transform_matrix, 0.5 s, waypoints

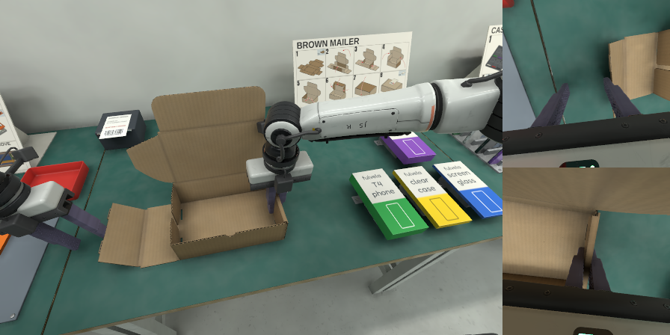R 448 -111 27, 1 -2 -100, 7 -100 2, 9. L 416 320 36, 2 -25 -97, 7 -97 25, 69. Base. Camera 146 -10 518, 67 -9 -74, -13 -99 0
right matrix: 0.998 0.069 0.012 0.448 0.069 -0.997 -0.021 -0.111 0.011 0.022 -1.000 0.027; gripper: 0.009
left matrix: 0.998 0.066 0.018 0.416 0.068 -0.966 -0.249 0.320 0.000 0.250 -0.968 0.036; gripper: 0.069
base: 0.000 0.000 0.000

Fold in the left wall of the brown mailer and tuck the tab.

right matrix: 0.998 0.067 0.007 0.448 0.068 -0.996 -0.062 -0.115 0.003 0.062 -0.998 0.017; gripper: 0.000
left matrix: 0.998 0.057 0.037 0.422 0.068 -0.813 -0.578 0.244 -0.003 0.579 -0.815 0.059; gripper: 0.070
base: 0.000 0.000 -0.001
